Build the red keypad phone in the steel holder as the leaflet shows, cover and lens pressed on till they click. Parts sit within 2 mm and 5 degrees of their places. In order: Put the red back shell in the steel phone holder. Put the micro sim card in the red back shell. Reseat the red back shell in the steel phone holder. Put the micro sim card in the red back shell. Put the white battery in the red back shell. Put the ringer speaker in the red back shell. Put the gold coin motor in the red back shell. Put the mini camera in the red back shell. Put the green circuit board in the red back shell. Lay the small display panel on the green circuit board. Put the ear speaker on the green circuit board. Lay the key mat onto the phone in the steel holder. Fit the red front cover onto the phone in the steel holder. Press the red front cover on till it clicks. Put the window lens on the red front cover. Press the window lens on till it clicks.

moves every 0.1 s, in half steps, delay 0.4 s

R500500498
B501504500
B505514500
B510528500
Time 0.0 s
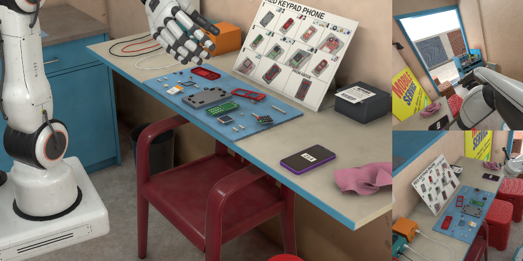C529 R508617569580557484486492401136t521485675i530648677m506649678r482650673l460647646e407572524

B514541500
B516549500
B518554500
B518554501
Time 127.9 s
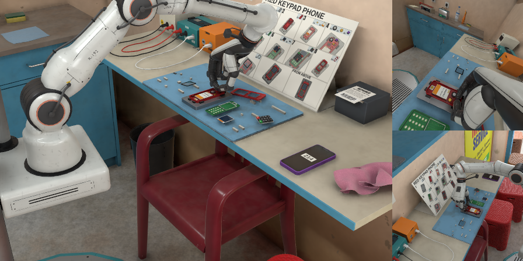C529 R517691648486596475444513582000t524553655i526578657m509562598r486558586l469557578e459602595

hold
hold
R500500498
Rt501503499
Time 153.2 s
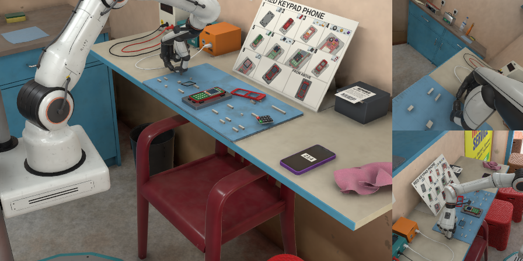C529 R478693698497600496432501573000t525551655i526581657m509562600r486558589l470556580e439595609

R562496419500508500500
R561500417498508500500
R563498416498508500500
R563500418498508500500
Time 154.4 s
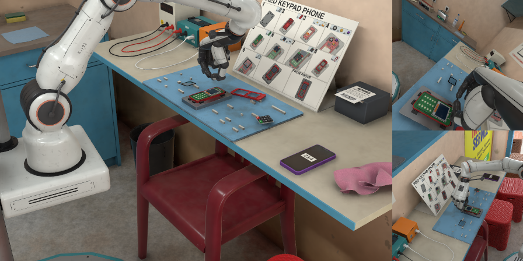C529 R514686653496600498445500583000t525551655i526581657m509562600r486558589l470556580e450592589

hold
R498498498
hold
hold
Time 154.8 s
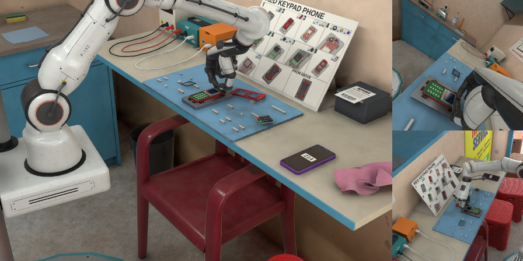C529 R517691650496600497445500584000t525551655i526581657m509562600r486558589l470556580e452593589

R498502498500502498500
R498506498
R498504500500500500500
hold
R500498498
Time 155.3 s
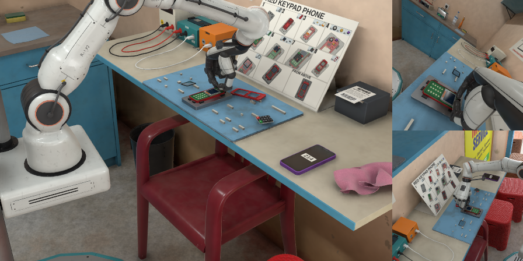C529 R516691650497600496446501584000t525551655i526581657m509562600r486558589l470556580e452593589

hold
hold
Ri500499500
Rt500501500i500499500
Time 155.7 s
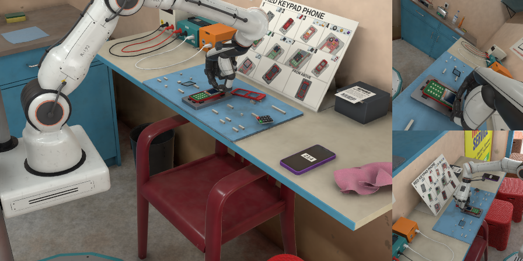C529 R516692651496600496446501584000t525551655i526581657m509562600r486558589l470556580e452593589

Rt500499500i500501500
Rt500498500i500502500
hold
Ri500502500m500500502r500500502l500500502
Rm500500503r500500503
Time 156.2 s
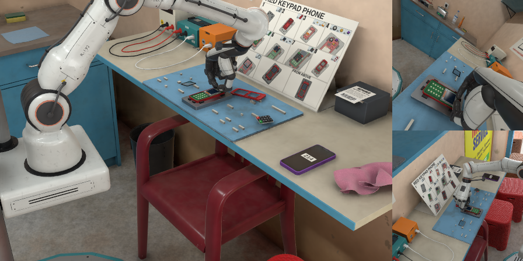C529 R516692650496600496446501584000t525551655i526581657m509562600r486558589l470556580e452593589

R498490498
R498480498
R500466498m500500501r500499501l500500501
R500458498m499500502r500499502l500500502
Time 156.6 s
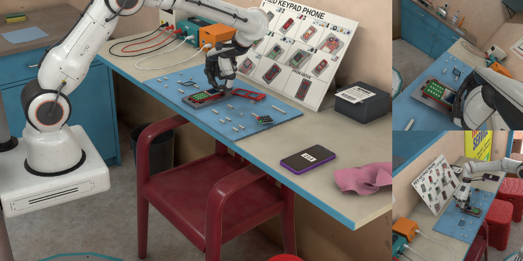C529 R516692650496600496446501584002t525549655i526583657m509562601r486558590l470556582e452593589

R498470498
R498490498
Rm500500501
hold
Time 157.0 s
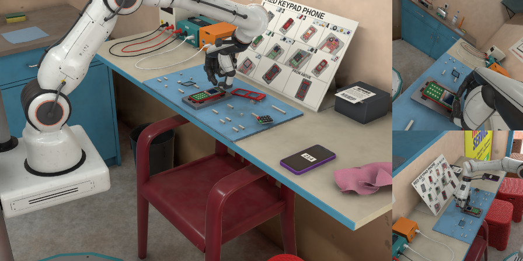C529 R516686651497600497446501584002t525549655i526584657m509562603r486557592l470556583e450592588

hold
hold
R505494485508502488500t500495500i499506500
R512490469514506477500t499489501i498511500
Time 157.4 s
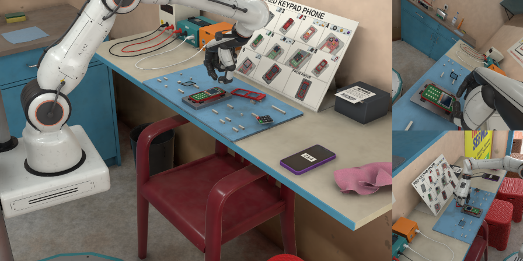C529 R516684650496600496446501584002t525549655i526584657m509562605r486557594l470556584e450592588

R514486458517508472500t499490500
R516490458519506472500
R518490458519506470500
R521490453518508468500
R526490446516510468500
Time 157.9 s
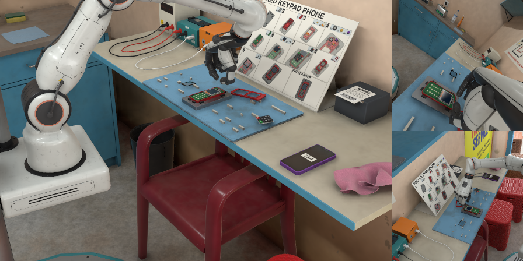C529 R519683647507600503448501586014t524542655i525592657m509562605r486557594l470556584e443585582

R532494437513512473500
R545496426509514482500
R552498423503514493500
R555500426494514509500
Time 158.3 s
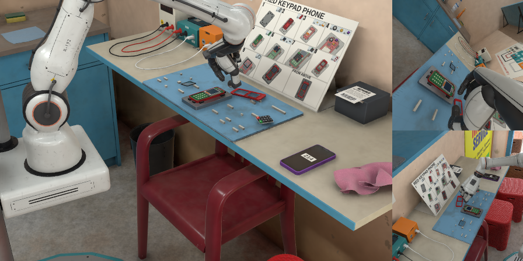C529 R525681638530594516453500588019t524538655i524595657m509562605r486557594l470556584e433579575

R551502437489514525500
R545506448488512531500
R539508458486508533500
R534508465486508533500
